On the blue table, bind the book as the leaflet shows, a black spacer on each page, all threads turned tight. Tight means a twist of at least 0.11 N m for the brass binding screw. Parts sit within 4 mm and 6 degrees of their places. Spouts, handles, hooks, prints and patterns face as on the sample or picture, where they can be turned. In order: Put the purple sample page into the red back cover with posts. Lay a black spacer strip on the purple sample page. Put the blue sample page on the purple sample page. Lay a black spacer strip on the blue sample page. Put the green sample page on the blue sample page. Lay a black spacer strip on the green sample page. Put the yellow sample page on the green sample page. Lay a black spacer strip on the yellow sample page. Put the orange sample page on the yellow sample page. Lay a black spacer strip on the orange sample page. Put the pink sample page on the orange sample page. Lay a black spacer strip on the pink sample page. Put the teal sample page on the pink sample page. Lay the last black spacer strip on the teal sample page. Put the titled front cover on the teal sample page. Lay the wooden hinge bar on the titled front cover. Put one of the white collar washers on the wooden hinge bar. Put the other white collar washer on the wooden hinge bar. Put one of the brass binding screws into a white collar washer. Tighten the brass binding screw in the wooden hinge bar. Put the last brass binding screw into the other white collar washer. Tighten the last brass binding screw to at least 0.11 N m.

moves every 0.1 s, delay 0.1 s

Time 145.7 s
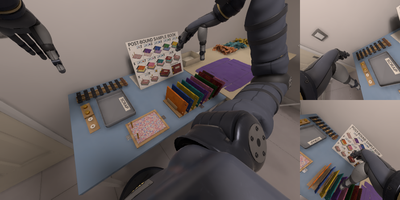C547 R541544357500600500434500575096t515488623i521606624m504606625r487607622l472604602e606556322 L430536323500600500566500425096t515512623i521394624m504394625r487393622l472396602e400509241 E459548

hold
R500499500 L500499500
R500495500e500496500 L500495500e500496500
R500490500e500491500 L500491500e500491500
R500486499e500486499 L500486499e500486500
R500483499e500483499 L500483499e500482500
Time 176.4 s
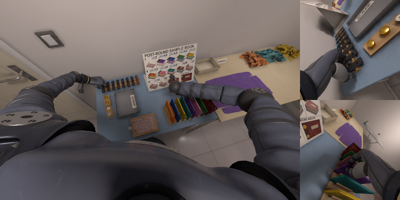C562 R567658338518598496595484527000t515540624i522555625m509555625r490541558l480538554e595580293 L399679372495599516404500473017t515475625i515431625m506456574r490460566l479461560e390587298 E513563

R499492500e492470515 Lt500494500i500504500
R500478500e502473507
R500464500e508472503 Lt500494500i500505500
R500452500e510465502 Lt500500499i500505500
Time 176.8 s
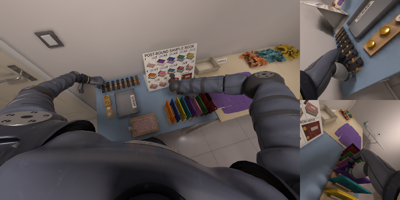C562 R567653338518598496595484527000t515540624i522555625m509555625r490541558l480538554e593567299 L399679372495599516404500473012t515472625i515432625m506456574r490460566l479461560e390586298 E513563

R500449501501498500500e511464500 Li501506500
R500453501503496499500e512468497 Lt501494499i501504499
R501462505507490498500 Lt501491498i501505498m500500497r500500497l501500497
R503472513513483497500
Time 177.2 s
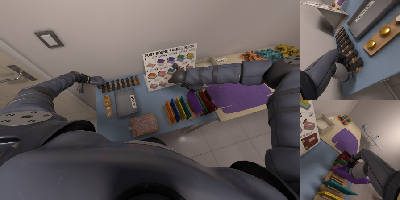C562 R567633338518598499594483530000t515540624i522555625m509555625r490541558l480538554e597552299 L399679372495599516404500473011t515472624i515435626m506456574r490460566l479461560e389586298 E513563

R503478520517478496500e515487490 L501494499t500493499m500500497r500500497
R502478524517476496500e515487490 L503482497t500494499i501506499m500500497r500500497l500500498e484482493
R498477525516475497500e515486489 L511476489500501501500i501507499m500500497l500500498e475473487
R494477524515475498500e518493486 L523479476500504503500
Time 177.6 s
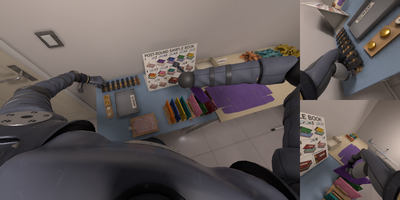C562 R569622347519595526581469551000t515540624i522555625m509555625r490541558l480538554e604545295 L400676371495599516404500473009t515469624i515434625m506456570r490460562l479461556e387583296 E513563

R489478522513474498500e520500484 L533485465500506504500t500496499i500505499m500500498r499499498l500499499
R485481519512473499500e523505481 L537491460500507505500
R481485516511472501500 L537496459500507505500r500499500
R477489512510472503500 L536497459500506504500
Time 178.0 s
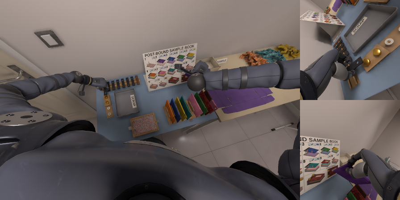C562 R564612358507587549556456570000t516540624i522555625m509555625r490541558l480538554e612543289 L412669358490598517402493480009t515470624i515434626m507456567r490459560l479460554e377571289 E513563

R472492507509472505500e520511480 L534497458500505502500
R469496501507472508500e519517480 L533497457500504501500
R468499495506472511500e515517482 L532497456500502501500
R468502490505474514500e513519483 L531495456
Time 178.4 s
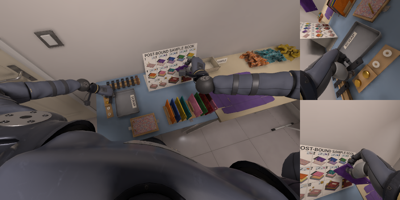C562 R551608361479579557527449581000t516540624i522555625m509555625r490541558l480538554e619547282 L426668340487597518401489488009t515470624i515434626m507456567r490459560l479460554e373565285 E513563

R469505485503476518500e512526482 L528494456
R470506481500478522500e512542475 L527493455499499499500
R473506479498481524500e510557468 L525492453499498498500
R477505478498485526500 L523489453500496497500
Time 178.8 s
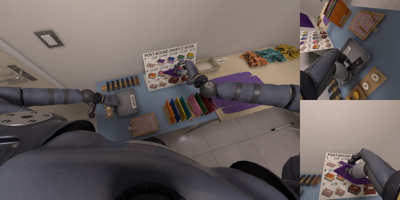C562 R535609354441566546510449586000t516540624i522555625m509555625r490541558l480538554e624559274 L439665321487597518401489488009t515470624i515434626m507456567r490459560l479460554e371562281 E513563

R483505480497490525500 L519489459500495496500
R489504484496495520500e493552469 L512491470500494495500
R491503489496497516500e487555464 L508493477500494495500
R492502490496497515500e478560460 L506494479500494496500
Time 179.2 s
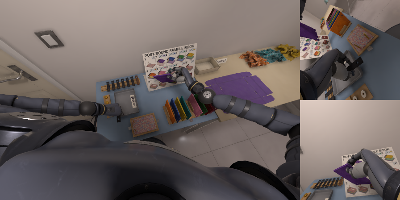C562 R526610346416544532511456589000t516540624i522555625m509554625r490541558l480538554e624582261 L447661304491598517402494481009t515470624i515434626m507456567r490459560l479460554e369560277 E513563

R494503490495499517500e468562456 L506495481500495496500
R495504488494501520500 L505498483500497497500
R495505487493502522500 L504500485500498498500
R496507486491503524500e454541458 L501501491
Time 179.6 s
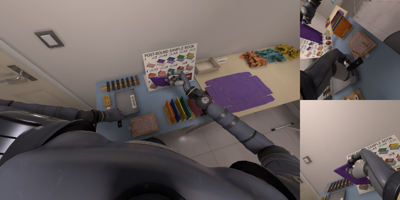C562 R523611340406520527520469593000t516540624i522555625m509554625r490541558l480538554e606613238 L450659295495598517403500474009t515470624i515434626m507456567r490459560l479460554e368560274 E513563

R496509486488505526500
R497512486487507526500 L500500501
R497515485486508525500e462518464
R496517484484508524500
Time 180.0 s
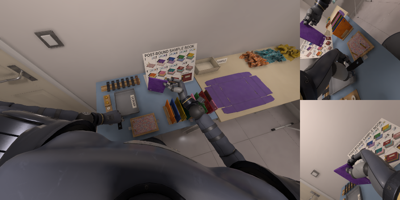C562 R522613335406494532533493594000t515540624i522555625m509554625r490541558l480538554e593622225 L450659293496598517404500474009t515470624i515434626m507456567r490459560l479460554e368560274 E513563

R496519483483509523500
R495522481483510522500
R494524479482510520500
R492525477480510520500
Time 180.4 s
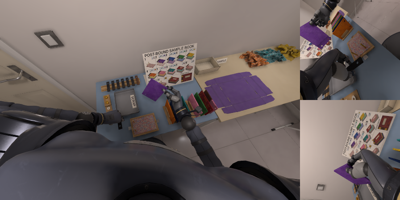C562 R521621328417473549542528586000t515540624i522555625m509555625r490541558l480538554e577625209 L450659294496598517404500474009t515470624i515434626m507456567r490459560l479460554e368560274 E513563

R490526475480510519500
R489527472479511518500
R488527469478511517500
R486526465478510516500e455478462
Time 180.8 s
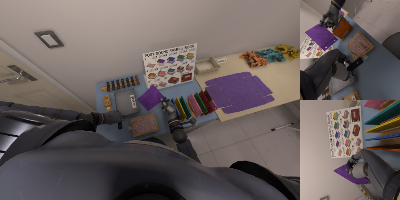C562 R517632318435470570541564566000t515540624i522555625m509555625r490541558l480538554e560622193 L450659294496598517404500474009t515470624i515434626m507456567r490459560l479460554e368560274 E513563

R484525462477510515500e455473464
R483523461476510514500e460470467
R484522460476510513500e470471473
R485520462476510512500e480475478
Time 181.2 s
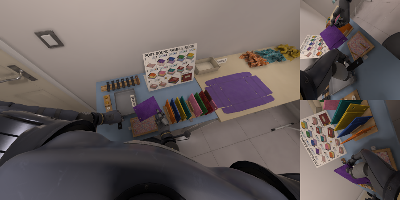C562 R512643303452485587531589533000t515540624i522555625m509555625r490541558l480538554e542611177 L450659294496598517404500474009t515470624i515434626m507456567r490459560l479460554e368560274 E513563

R488516466476509510500e489482484
R491511476480507508500e497492493
R495507487486505505500e501500499
R498504495492503502500e501502502
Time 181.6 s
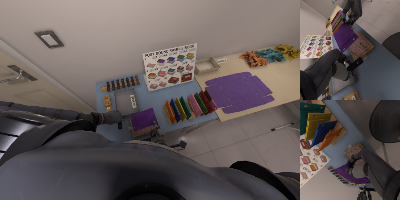C562 R507651289465509593519598497000t515540624i522555625m509555625r490541558l480538554e536603170 L450659294496598517404500474009t515470624i515434626m507456567r490459560l479460554e368560274 E513563

hold
hold
hold
R501508501502499500500
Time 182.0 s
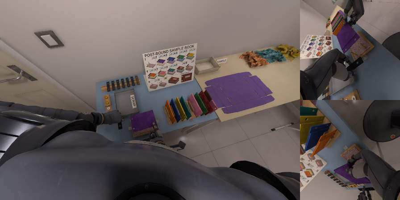C562 R507653287468515593517598490000t515540624i522555625m509555625r490541558l480538554e536604170 L450659294496598517404500474009t515470624i515434626m507456567r490459560l479460554e368560274 E513563

R502517501504499501500
R502518501504499501500
R501515501503500500500
R500512500
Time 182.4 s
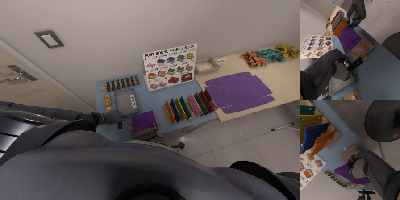C562 R507658288466511593516599494000t515540624i522555625m509555625r490541558l480538554e538605171 L450659294496598517404500474009t515470624i515434626m507456567r490459560l479460554e368560274 E513563

R499509499
R500505500
hold
hold
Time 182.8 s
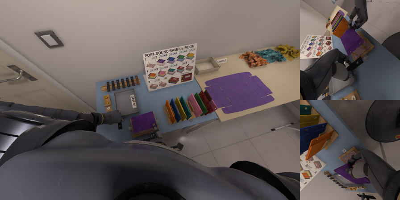C562 R507662288467510594516599495000t515540624i522555625m509555625r490541558l480538554e537605172 L451659294496598517404500474009t515470624i515434626m507456567r490459560l479460554e368560274 E513563

hold
R499502499500499501500
R498504499
R499504499
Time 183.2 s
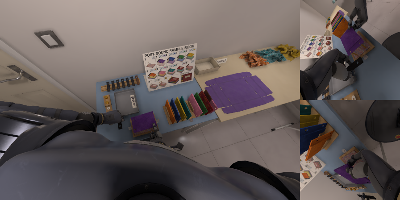C562 R507662288466510594516599495000t515540624i522555625m509555625r490541558l480538554e537606172 L450659294496598517404500474009t515470624i515434626m507456567r490459560l479460554e368560274 E513563

R500503500
R501502500
R502502501
R501505501499500498500
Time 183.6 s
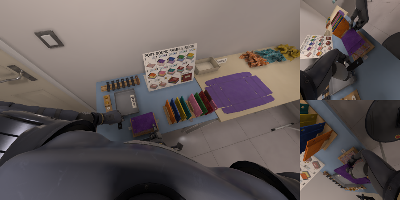C562 R507664288466510594516599495000t515540624i522555625m509555625r490541558l480538554e537606173 L450659294496598517404500474009t515470624i515434626m507456567r490459560l479460554e368560274 E513563

R499509500498500496500
R498510500497500495500
R498510500497500495500
R498510501497500496500
